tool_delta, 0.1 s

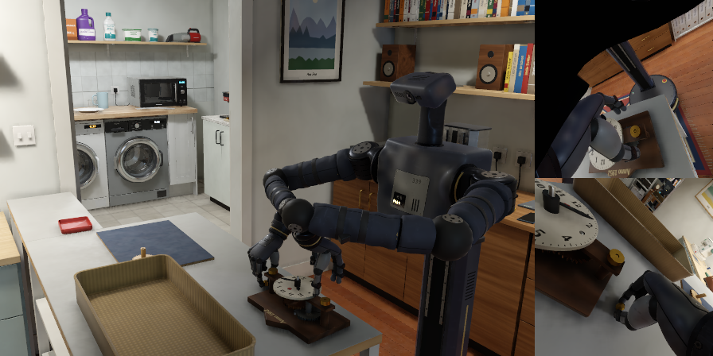R 1 651 1308, 0 100 0, -80 0 -60, 6, tips 16 30 125, 16 57 126, 6 45 62, -10 43 56, -22 42 51. L 148 537 1072, 0 100 0, -62 0 -78, 74, tips 15 -3 125, 23 -91 126, 6 -93 125, -10 -40 66, -21 -39 60. Base. Camera 666, 0 25 97, 100 -1 0

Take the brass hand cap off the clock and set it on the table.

R500500502501500500505t500497500i499505500m500500500r500500500l501500500 L500500501500500500479t500488500i500510500m500512500r500500500l500500500
